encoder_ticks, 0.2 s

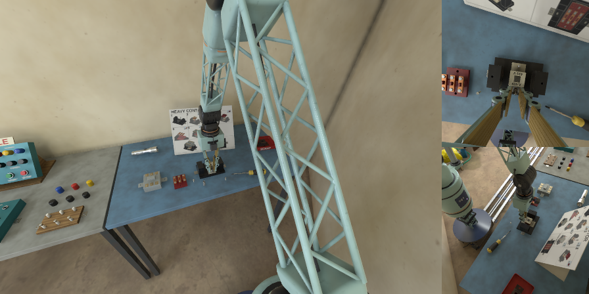R joints 0 37 117 0 26 1, 705 -1 58, 0 0 -100, -2 -100 0, 20. Torso joints 143. Base. Head -20 38. Camera 62 180 725, 74 -27 -61, -34 -94 0
2049,2473,3378,2050,2342,2060,20,143,0,0,2048,1819,2479

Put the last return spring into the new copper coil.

2048,2452,3373,2050,2367,2061,20,143,0,0,2048,1819,2479
